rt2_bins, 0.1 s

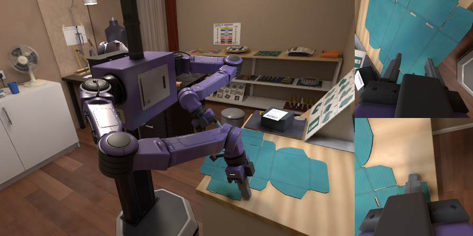R 561 -121 17, 32 -1 -95, -1 -100 0, 0. L 385 58 85, 62 4 -78, -72 -37 -59, 56. Base. Camera 678 -673 573, -50 75 -44, 85 53 -7

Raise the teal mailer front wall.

0 128 129 130 128 129 127 255 122 120 124 139 122 116 111 128 128 128
